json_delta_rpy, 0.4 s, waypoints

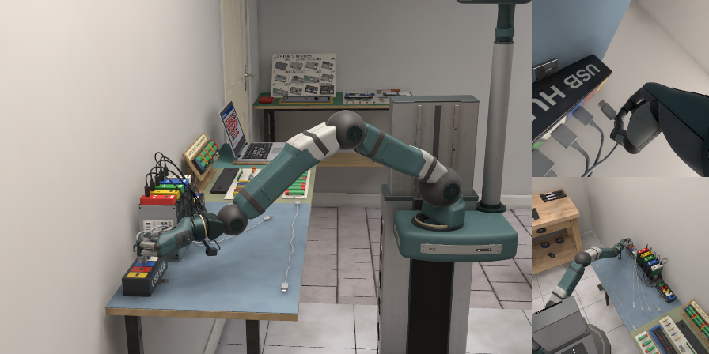R 376 -757 115, -21 -98 -7, 98 -21 -6, 0, tips 17 37 107, 19 51 108, 6 45 63. Base. Camera 1710 -327 681, -95 -8 -29, -8 100 -2

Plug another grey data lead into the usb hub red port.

{"arm": {"position": {"x": 0.4, "y": 0.4, "z": -11.3}, "rotation": {"roll": -4.0, "pitch": 2.2, "yaw": 0.1}, "thumb": {"thumb_x": 1.0, "thumb_y": 7.0, "thumb_z": -4.0}, "index": {"index_x": 2.0, "index_y": -7.0, "index_z": -5.0}, "middle": {"middle_x": -0.1, "middle_y": 0.1, "middle_z": 0.5}}, "base": {"forward": 0.1, "left": 0.0, "turn_left": 0.0}}
